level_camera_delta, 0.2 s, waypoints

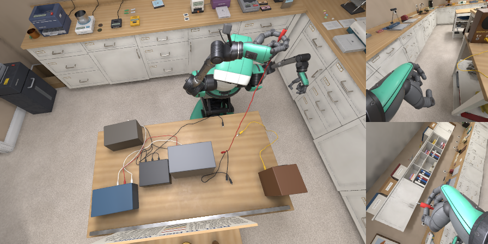R 317 388 495, 83 -21 51, 52 2 -85, 1, tips 18 35 106, 19 57 107, 6 45 63, -10 43 56, -22 42 51. L 723 987 679, -37 87 -32, -64 1 76, 17, tips 17 -24 107, 17 -69 108, 6 -43 74, -10 -40 66, -22 -39 60. Base. Camera 1110, -5 90 43, 100 5 0

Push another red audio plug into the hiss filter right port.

R499500498500501500499t502511495i502490494m500499500r500500500l501500500 L500500500500500500499t500500500i500500499m500500500r500500500l500500500 B500500500
